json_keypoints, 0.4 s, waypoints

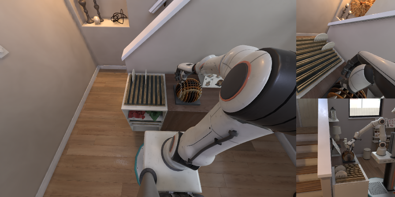R 563 -71 232, 6 1 -100, 94 34 6, 12, tips 21 50 177, 33 83 178, 9 83 177, -14 57 94, -30 55 84. Base. Camera 11 158 811, 54 2 -84, 3 -100 0
{"arm": {"points": [556.5, -71.9, 352.2, 548.3, -76.3, 231.5, 578.5, -65.5, 233.3], "thumb": [21.2, 49.7, 176.6], "index": [33.2, 83.3, 178.4], "middle": [8.9, 83.1, 177.4], "ring": [-14.3, 56.9, 93.8], "little": [-30.0, 55.4, 84.3]}, "base": [0.0, 0.0, 0.000]}

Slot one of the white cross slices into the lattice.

{"arm": {"points": [633.4, 72.0, 337.6, 627.4, 65.2, 216.8, 651.5, 87.3, 218.8], "thumb": [21.3, 49.7, 176.6], "index": [33.2, 83.2, 178.5], "middle": [8.9, 83.2, 177.4], "ring": [-14.3, 57.0, 93.6], "little": [-30.0, 55.6, 83.9]}}
